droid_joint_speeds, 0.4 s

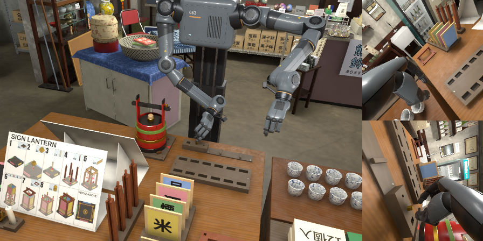R joints 22 -1 -93 59 -36 -89 82, 402 58 70, 38 -53 -75, 92 26 29, 8, tips 17 29 124, 25 63 124, 6 44 75, -13 40 67. L joints 25 90 -53 110 56 -30 38, 554 391 274, 0 0 -100, -99 17 0, 7, tips 16 -30 123, 25 -63 125, 6 -44 75, -13 -40 66. Torso joints 872. Base. Camera 1661 329 938, -82 -23 -51, -29 96 4

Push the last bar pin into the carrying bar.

[0.00, -0.02, -0.01, -0.05, 0.00, 0.02, 0.02, 0.92, 0.000, 0.000, 0.000, 0.000, 0.000, 0.000, 0.000, 0.000, 0.000, 0.000, 0.000, 0.000, 0.00, 0.00, 0.00, 0.00, 0.00, 0.00, 0.00, 0.92, 0.000, 0.000, 0.000, 0.000, 0.000, 0.000, 0.000, 0.000, 0.000, 0.000, 0.000, 0.000, 0.000, 0.000, 0.000, 0.000]
